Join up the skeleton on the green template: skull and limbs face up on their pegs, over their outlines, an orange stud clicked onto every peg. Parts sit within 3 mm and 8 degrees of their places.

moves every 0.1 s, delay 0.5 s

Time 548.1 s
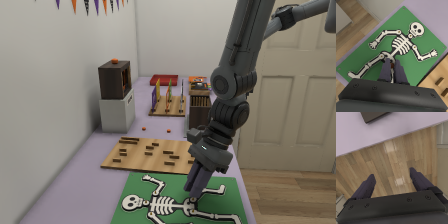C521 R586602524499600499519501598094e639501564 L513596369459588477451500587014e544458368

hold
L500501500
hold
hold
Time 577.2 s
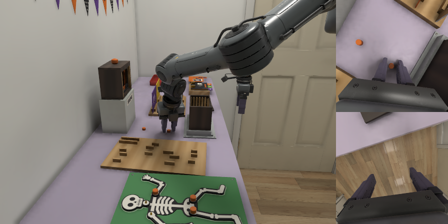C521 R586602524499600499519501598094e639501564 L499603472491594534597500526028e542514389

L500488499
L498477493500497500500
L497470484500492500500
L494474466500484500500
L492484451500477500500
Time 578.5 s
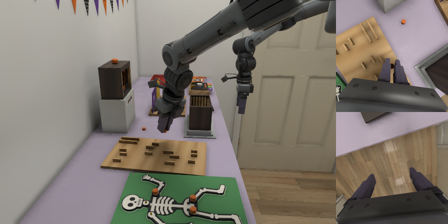C521 R586602524499600499519501598094e639501564 L494589441476594525572500570014e544488370

L492500436500470500500
L492500437500470500500
L492502438499470500500
L493505441499472500500
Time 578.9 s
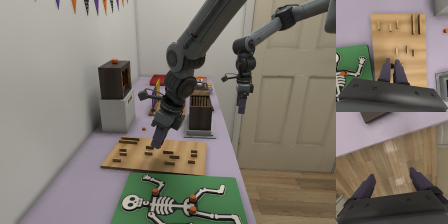C521 R586602524499600499519501598094e639501564 L489589414467594512534500594014e542466369

L496511454500478500500
L497515468500485500500
L499514484499492500500
L500509495
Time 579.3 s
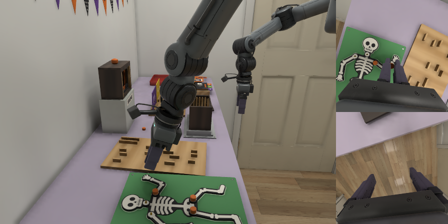C521 R586602524499600499519501598094e639501564 L486589386466594496489500599014e542458370

L499504500
L500502500
hold
hold
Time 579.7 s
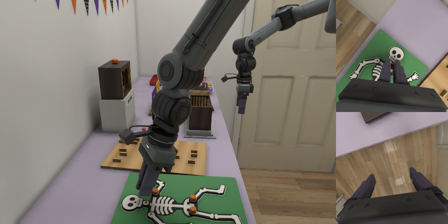C521 R586602524499600499519501598094e639501564 L484594367468594486460500592014e543463369

hold
L500502500
L500504500
L500506500
L500506501
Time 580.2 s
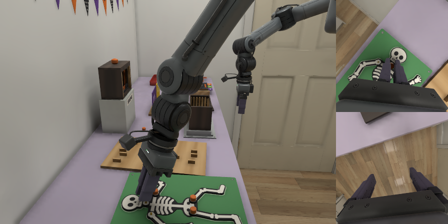C521 R586602524499600499519501598094e639501564 L484596367468594485459500591014e543466368

L501506501
L500504500
hold
hold
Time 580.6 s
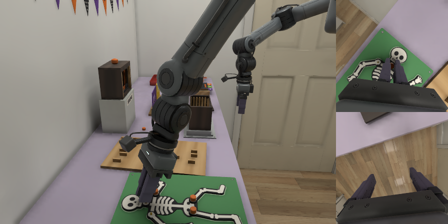C521 R586602524499600499519501598094e639501564 L484597367468594485459500591014e543467368

hold
L500501500500500500510
L500501500500500500508
hold
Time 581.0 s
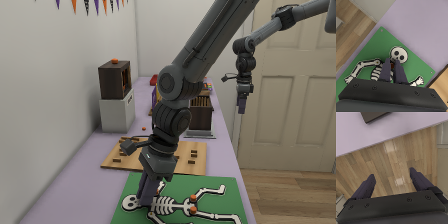C521 R586602524499600499519501598094e639501564 L484599367468594485459500591014e543469368

hold
hold
hold
hold
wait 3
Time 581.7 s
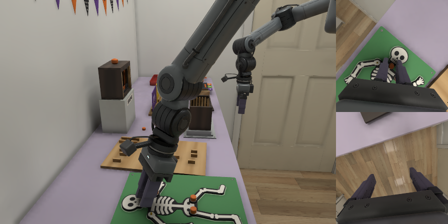C521 R586602524499600499519501598094e639501564 L484600367468594485459500591022e543469367

L499493499
L497488499500500500478
L497491499
hold
L501500500
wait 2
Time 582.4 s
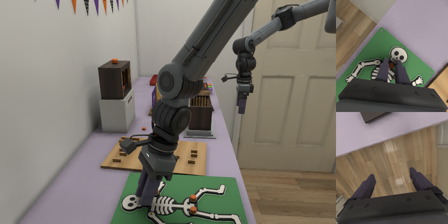C521 R586602524499600499519501598094e639501564 L484599367468594486459500591022e543468368

hold
L500504500
L501507500
L502510501
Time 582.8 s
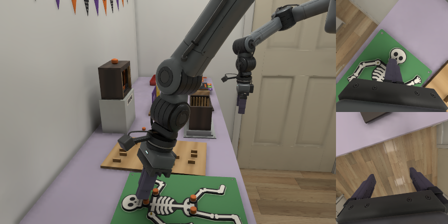C521 R586602524499600499519501598094e639501564 L483596367468594486459500591000e543466368

L503513501
L505516502
L505518502
L505519502
L505517502
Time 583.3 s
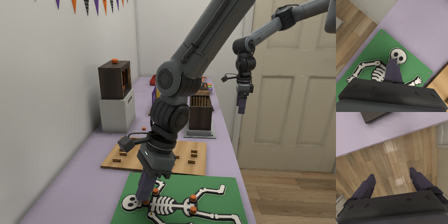C521 R586602524499600499519501598094e639501564 L483597367468594485459500591000e543467368

L503510501
L502504500
L501503500
hold
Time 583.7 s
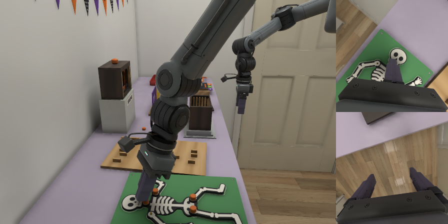C521 R585602523499600499519501598094e639501564 L483598367468594485459501591000e543468368

hold
hold
L501498500
L501493502
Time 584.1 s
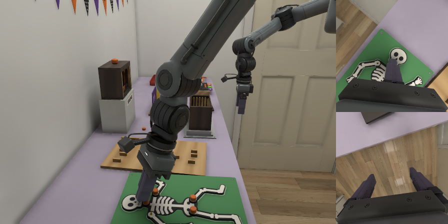C521 R586602524499600499519501598094e639501564 L483598367469594485459501591000e543468368

L499484508500501501500
L497479517500503501528
L495484534500507502500
L495492551499511502500
L494497562499513503500
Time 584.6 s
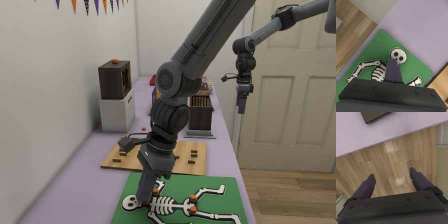C521 R586602524499600499519501598094e639501564 L483598367468594485459500591000e543467368

L493499565499514503500
L493500565499514503500
L493500566500514504500
L494500566500514504500
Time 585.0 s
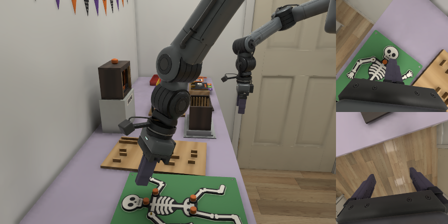C521 R586602524499600499519501598094e639501564 L482590375466593487464500593000e543461369

L494500566500514503500
L493500567500513503500
L493500567501513504500
L493500566501514504500
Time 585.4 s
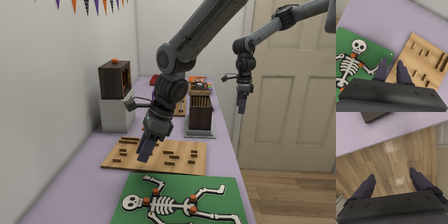C521 R586602524499600499519501598094e639501564 L480589399461592492482500598028e543472368

L494500566501514503500
L494502565501513503500
L494506561501513504500
L496513547501510503500
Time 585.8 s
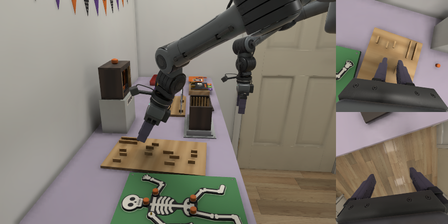C521 R586602524499600499519501598094e639501564 L477589428455589501503500600028e544494372

L498518531501507502500
L499516514
L500511503
L500505500500500500500
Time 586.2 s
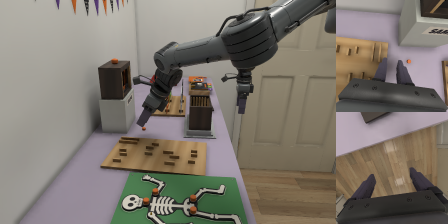C521 R586602524499600499519501598094e639501564 L474589461452587513526500597028e542510386

hold
L500501500
hold
hold
